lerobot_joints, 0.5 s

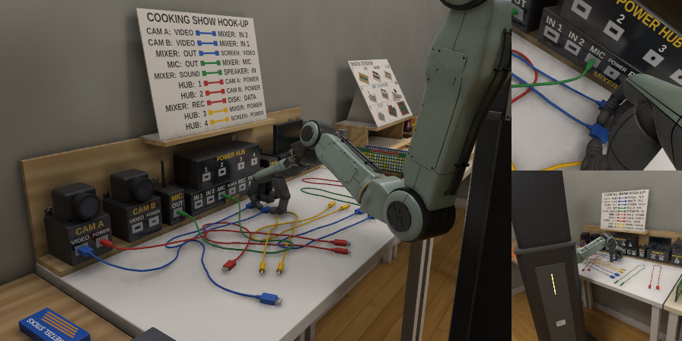R joints 84 6 105 19 -76 -20, 219 -503 0, 9 1 -100, 48 -88 3, 13, tips 22 33 128, 23 79 131, 8 52 89, -13 48 80. Torso joints 643. Base. Camera 624 500 426, -33 -90 -27, -94 35 -1
{"j1.pos": 84.2, "j2.pos": 5.5, "j3.pos": 105.3, "j4.pos": 18.7, "j5.pos": -76.0, "j6.pos": -20.2, "grip.pos": 11, "thumb_x.pos": 22.0, "thumb_y.pos": 33.2, "thumb_z.pos": 128.4, "index_x.pos": 23.1, "index_y.pos": 79.2, "index_z.pos": 130.6, "middle_x.pos": 8.3, "middle_y.pos": 51.9, "middle_z.pos": 89.0, "ring_x.pos": -13.4, "ring_y.pos": 48.4, "ring_z.pos": 79.8, "t1.pos": 643.5, "forward.pos": 0.0, "left.pos": 0.0, "turn_left.pos": 0.0}

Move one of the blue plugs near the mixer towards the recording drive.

{"j1.pos": 84.0, "j2.pos": 5.5, "j3.pos": 105.3, "j4.pos": 18.6, "j5.pos": -76.0, "j6.pos": -20.1, "grip.pos": 5, "thumb_x.pos": 22.0, "thumb_y.pos": 38.2, "thumb_z.pos": 128.4, "index_x.pos": 24.1, "index_y.pos": 74.2, "index_z.pos": 130.6, "middle_x.pos": 8.3, "middle_y.pos": 52.0, "middle_z.pos": 89.1, "ring_x.pos": -13.4, "ring_y.pos": 48.4, "ring_z.pos": 79.4, "t1.pos": 643.5, "forward.pos": 0.1, "left.pos": 0.0, "turn_left.pos": 0.0}
